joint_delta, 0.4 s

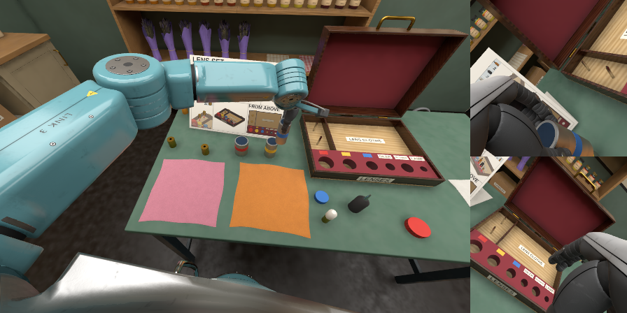R joints 12 80 29 123 -98 94 -152, 381 -419 372, 0 0 -100, 100 0 0, 96, tips 15 -12 123, 21 106 124, 4 106 125. L joints 92 0 -96 69 -123 66 -114, 576 -71 193, 0 0 -100, -98 21 0, 30, tips 16 -23 124, 20 -68 125, 4 -69 125. Torso joints 373. Base. Head 10 52. Camera 121 14 583, 61 11 -79, 17 -99 0

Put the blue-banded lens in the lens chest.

R500499500500500500500500 L501500500500500501500485t501478493i499514496m501508498 B502379501 E499500
